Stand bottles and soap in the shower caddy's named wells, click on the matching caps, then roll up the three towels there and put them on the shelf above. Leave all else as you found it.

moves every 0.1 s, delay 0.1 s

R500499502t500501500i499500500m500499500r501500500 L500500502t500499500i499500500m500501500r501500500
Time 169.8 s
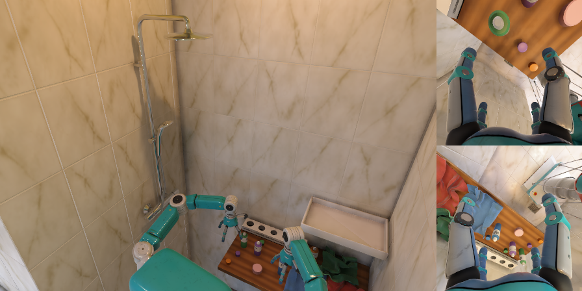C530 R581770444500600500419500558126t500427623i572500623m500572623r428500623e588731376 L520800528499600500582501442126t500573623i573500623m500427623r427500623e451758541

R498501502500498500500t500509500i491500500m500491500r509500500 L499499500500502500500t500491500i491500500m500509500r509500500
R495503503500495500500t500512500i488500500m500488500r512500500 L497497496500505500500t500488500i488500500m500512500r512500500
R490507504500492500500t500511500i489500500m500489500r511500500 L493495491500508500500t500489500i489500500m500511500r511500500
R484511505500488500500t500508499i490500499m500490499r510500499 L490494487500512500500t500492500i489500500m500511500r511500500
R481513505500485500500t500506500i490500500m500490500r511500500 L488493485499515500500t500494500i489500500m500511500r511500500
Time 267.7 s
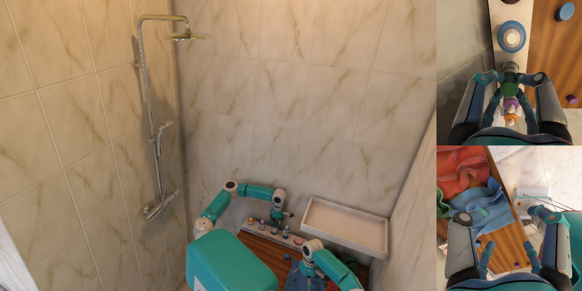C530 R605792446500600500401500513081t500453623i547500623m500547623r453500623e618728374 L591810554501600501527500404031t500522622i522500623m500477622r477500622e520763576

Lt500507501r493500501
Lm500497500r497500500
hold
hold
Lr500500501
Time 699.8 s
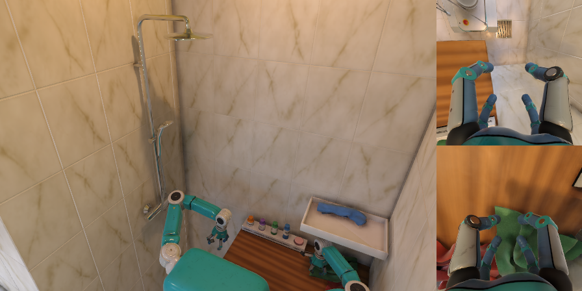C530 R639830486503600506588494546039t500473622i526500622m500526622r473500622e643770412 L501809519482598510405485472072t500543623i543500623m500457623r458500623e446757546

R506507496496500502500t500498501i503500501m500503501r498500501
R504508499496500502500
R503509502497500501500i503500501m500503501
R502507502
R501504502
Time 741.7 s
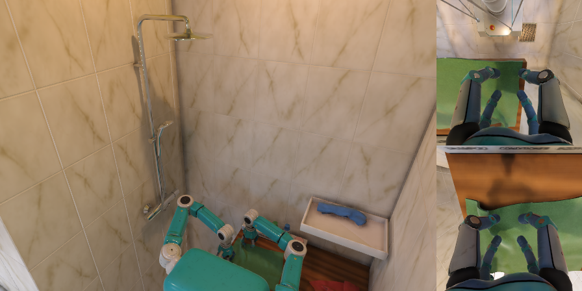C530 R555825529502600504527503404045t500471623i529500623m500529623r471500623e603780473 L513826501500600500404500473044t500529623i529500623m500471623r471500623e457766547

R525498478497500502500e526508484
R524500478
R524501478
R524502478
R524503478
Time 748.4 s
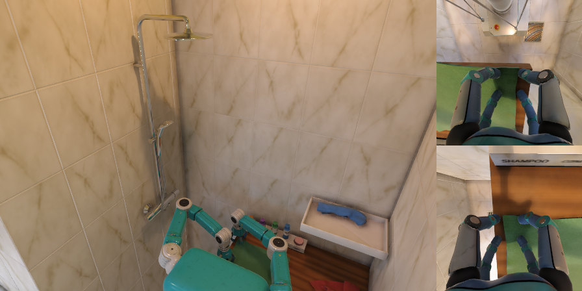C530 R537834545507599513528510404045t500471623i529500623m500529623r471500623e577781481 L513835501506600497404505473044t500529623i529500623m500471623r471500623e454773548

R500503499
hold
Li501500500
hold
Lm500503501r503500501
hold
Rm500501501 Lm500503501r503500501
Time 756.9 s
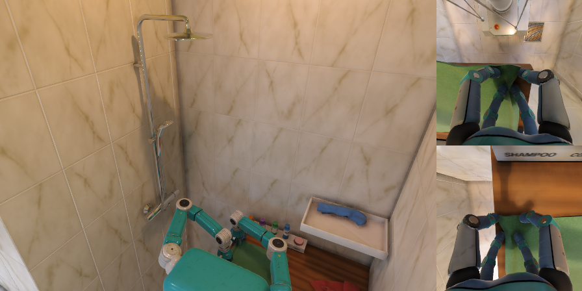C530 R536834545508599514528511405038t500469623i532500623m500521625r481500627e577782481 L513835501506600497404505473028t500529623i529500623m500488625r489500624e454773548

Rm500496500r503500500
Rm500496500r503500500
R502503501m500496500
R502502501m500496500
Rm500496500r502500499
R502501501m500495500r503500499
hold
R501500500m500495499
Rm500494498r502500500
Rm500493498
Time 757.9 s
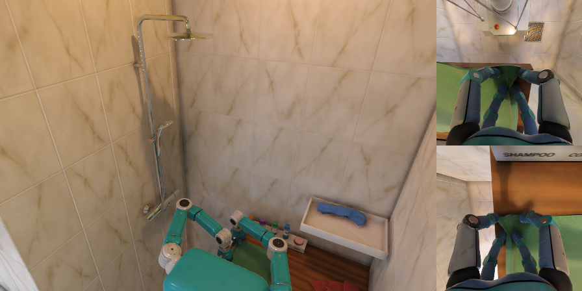C530 R536834545508599514528511405033t500469623i532500623m500515625r485500626e577781481 L513835501506600497404505473028t500529623i529500623m500488625r489500625e454773548

hold
Rm500494498
Rm500494498
R501499500500500500500m500493498
hold
hold
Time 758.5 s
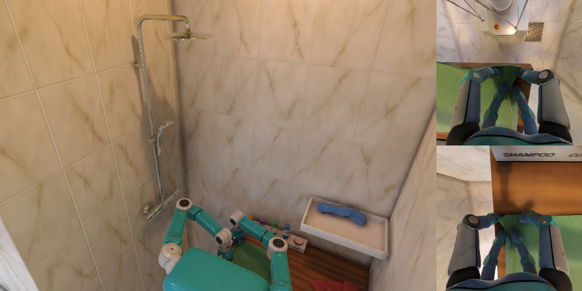C530 R536834545508599514528511405027t500469623i532500623m500509624r485500627e577781481 L513835501506600497404505473028t500529623i529500623m500488625r489500625e454773548

hold
R501497500500500501500 L500497499500500501500
R502495499500500502500 L501495498501500502500
R504491498500499504500 L503492497502500504500e514489497
R505488498500499505500 L504490496503500505500
R508489497500499507500 L506490496504500507500
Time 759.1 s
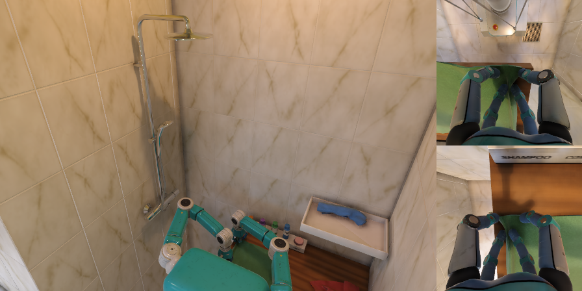C530 R538832544503599514528512405025t500469623i532500623m500507623r485500627e581781481 L514833501501600500404501473027t500529623i529500623m500489625r488500625e459769547

R509492495500499508500 L508492495504500508500
R511494493501500509500 L509495494504500508500
R511495493501500509500 L509496493505500508500
R511497494501499509500m500498499 L509498493505500508500
R512499494501499509500 L510499493504500508500
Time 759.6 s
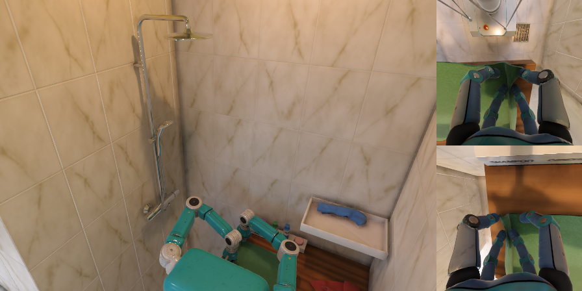C530 R543829542488598515527518405025t500469623i532500623m500507623r484500627e594784477 L518830498487599507404490473027t500529623i529500623m500489625r488500625e474765542

R512500493501500508500 L510500493504500508500
R512500493501500508500 L510501493505500508500
R511500494501500508500 L510502493505500507500
R511502494502500507500 L510502494504500507500
R510504494502500507500 L509503494504500507500
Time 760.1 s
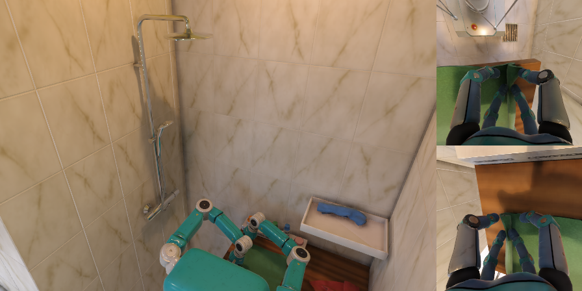C530 R549830538473595517524524406024t500469623i532500623m500507623r484500627e605790471 L524831495473595515407478471026t500529623i529500623m500489625r488500625e488765535

R510504494502500506500 L508504494503500506500
R508503495502500505500 L507503495503500504500
R505501497501500504500 L504502497502500503500
R502500498 L502500498501500502500
hold
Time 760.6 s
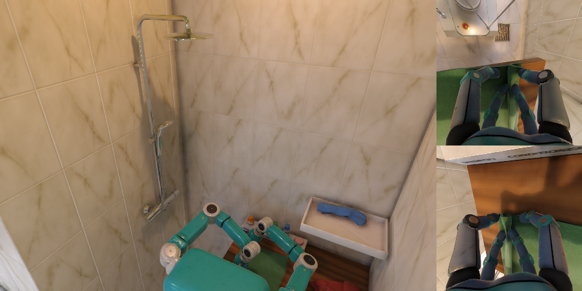C530 R553832536465591520522529407024t500469623i532500623m500506623r484500627e611794466 L527833494465591520409471470026t500529623i529500623m500490625r487500625e494766530

hold
hold
R501498499499500497500m500528500r482500495 L500499498499500497500t500501500i501500500m500478497r480500497
R502498498498500494500t500497500i503500500m500537498r476500493 L502499498497500495500t500503500i503500500m500471496r474500496
R502499498496500493500m500531498r479500494 L503499498496500493500t500503500m500472496r475500496
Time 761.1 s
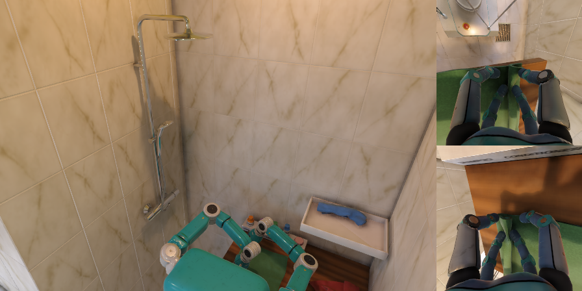C530 R553832536468593519523526406043t500468623i532500623m500524623r474500624e610792467 L528833493468593518408474470040t500530623i530500623m500477623r476500623e493767531

R503500497496500493500m500512499r490500499 L504499497496500492500m500489500r490500500
R504499497496500493500m500500501r499500502 L504499497496500492500m500500501r500500501
R504499497497500493500 L504499497497500494500t500498500i499500500m500499502r499500502
Rr502500501 L502499498498500497500t500494499i493500499m500504500r505500500
R501499498 Lt500490497i487500496m500509498r510500497
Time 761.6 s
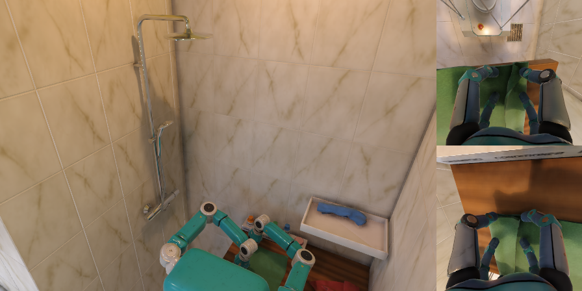C530 R555833535479597513525518405056t500466623i535500623m500535623r465500623e607789469 L530833492478597512406482472051t500530623i530500623m500465623r465500623e490768534

Rm500499500 L500498499t500493498i490500497m500508498r509500498
Lt500506501i506500501m500500501r499500501
hold
hold
hold
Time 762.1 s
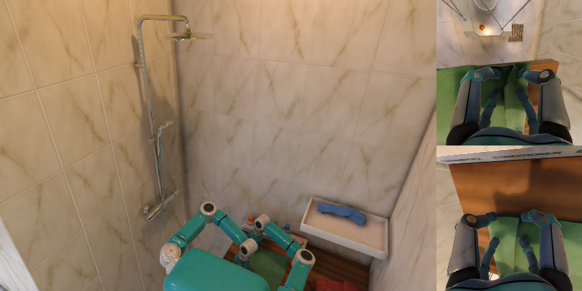C530 R556833535479597513525518405055t500466623i535500623m500535623r465500623e608789469 L530833492478597512406482472050t500532623i530500623m500468623r469500623e490768534

hold
R500494499499500498500t500496500i504500500m500504500r496500500 L501497498500500499500t500504500i505500500m500496500r496500500
R502489497498500496500t500494500i505500500m500505500r495500500 L504495497499500498500t500512500i513500500m500487500r488500500
R506485493498500496500t500495500 L505491497499500497500t500520500i520500500m500480500r480500500
R512484489498500497500 L506487498499500498500i517500500m500483500
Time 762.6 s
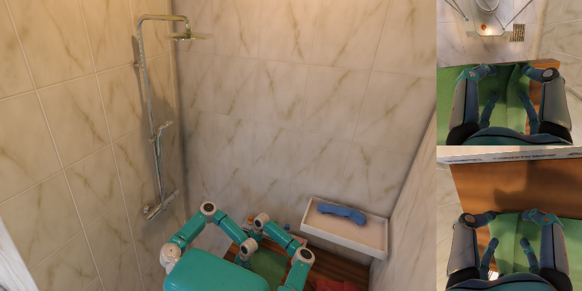C530 R557829533483598511526515405064t500461623i538500623m500538623r461500623e608786470 L531832491481598511405485472072t500543624i542500623m500458623r458500624e490767534

R515486485498500497500 L504485501
R515490482498500497500e514498490 L502486505
R514494480498500497500 L500490510
R515497479499500497500 L499493514
R515498479499500498500 L498495515
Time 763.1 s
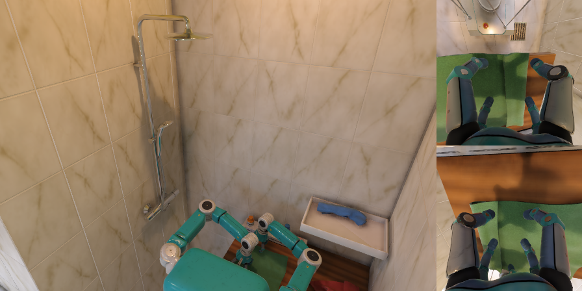C530 R565825524488599508526511404066t500460623i539500623m500539623r461500623e615784464 L533826495481598510405485472092t500553623i552500623m500448623r448500623e487764535

R515497479498500498500 L498496515
R515497479498500497500 L498497515
R515498479 L498497515
R515499479499500498500 L498497516
R514499479498500497500 L499498515
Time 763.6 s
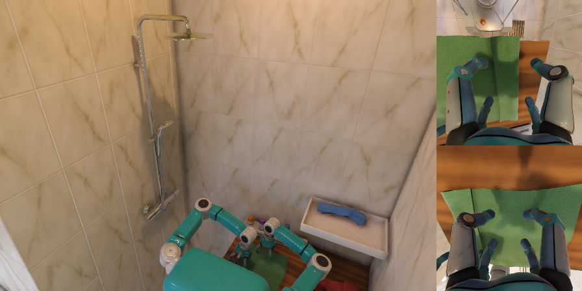C530 R574825512492600505527507404066t500460623i539500623m500539623r461500623e624783456 L532825504481598510405485472092t500553623i553500623m500448623r448500623e482764538

R511500478498500497500 L500499515
R509502476498500497500 L501500515
R507504475 L502501515
R506505476498500498500 L502501515
R505505476498500497500 L502501515
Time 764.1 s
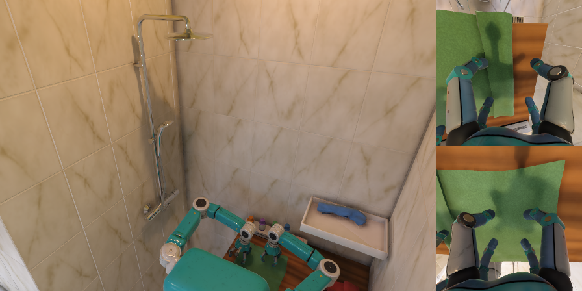C530 R578827500497600502527503404066t500460623i539500623m500539623r461500623e630784448 L533826512481598510405485472092t500553623i553500623m500448623r448500623e479764540

R504505476499500497500 L501501515
R503504481499499498500 L501501512
R502502487 L501500507
R502500493499500499500 L500499503
R500499497
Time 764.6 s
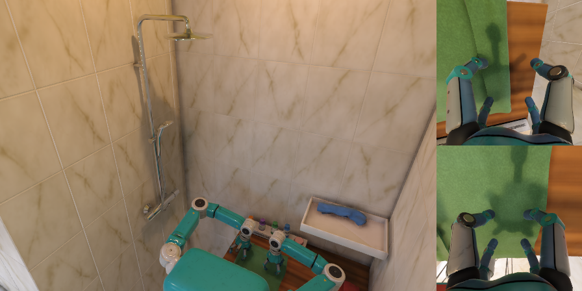C530 R580829492500600500527500404066t500460623i539500623m500539623r461500623e633784444 L534827518481598510405485472092t500553623i553500623m500448623r448500623e478765540

hold
hold
R500501499 L500500499
R500503499 L500503499
R500506499 L500506499
